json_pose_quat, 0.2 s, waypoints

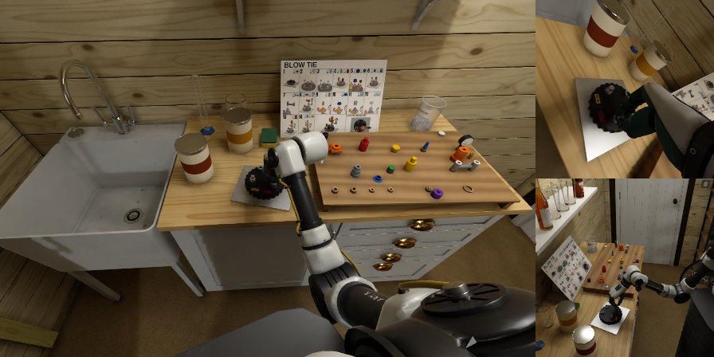R 528 -231 990, 3 0 -100, 97 26 3, 3, tips 15 35 124, 24 54 125, 6 54 125, -10 43 56, -22 41 51. Base. Head -21 48. Camera 66 -32 1548, 62 -24 -75, -36 -93 0
{"arm": {"position": [0.528, -0.231, 0.990], "rotation": [0.014, 0.608, 0.793, 0.009], "gripper": 0.003, "thumb": [0.015, 0.035, 0.124], "index": [0.024, 0.054, 0.125], "middle": [0.006, 0.054, 0.125], "ring": [-0.010, 0.043, 0.056], "little": [-0.022, 0.041, 0.051]}, "base": [0.000, 0.000, 0.000], "head": [-0.367, 0.839]}

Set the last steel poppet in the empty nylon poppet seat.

{"arm": {"position": [0.528, -0.232, 0.987], "rotation": [0.010, 0.608, 0.794, 0.003], "gripper": 0.000, "thumb": [0.014, 0.042, 0.122], "index": [0.023, 0.051, 0.124], "middle": [0.006, 0.049, 0.123], "ring": [-0.010, 0.041, 0.057]}, "head": [-0.364, 0.838]}
